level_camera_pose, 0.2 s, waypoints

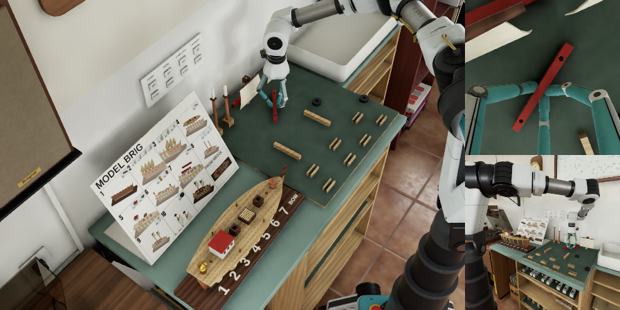R 80 1268 1293, 0 100 0, 100 0 -1, 7, tips 0 -14 199, 4 6 198, -5 6 198. Base. Camera 2112, -4 76 64, 100 6 0
R520817573500600500600500499007t500500500i500500500m500500500 B500500500

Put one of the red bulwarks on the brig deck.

R520812573500600500600500500000t500514495i490487494m507489496
